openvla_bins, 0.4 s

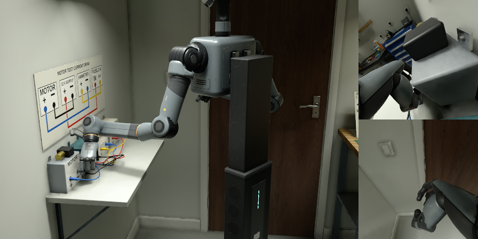R 112 -109 2245, -62 70 37, 40 -12 91, 11, tips 17 27 108, 26 66 109, 6 44 75, -13 41 67. L -402 233 1606, -6 97 24, -12 -24 96, 0, tips 16 -33 108, 24 -54 111, 6 -45 63, -14 -43 57. Base. Camera 1611, -1 -96 -27

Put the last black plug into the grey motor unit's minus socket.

128 128 128 128 128 128 29 128 128 128 128 128 128 128 128 128 128 128 128 126 127 128 133 122 151 0 128 128 128 128 128 128 128 128 128 128 128 128 128 128 128
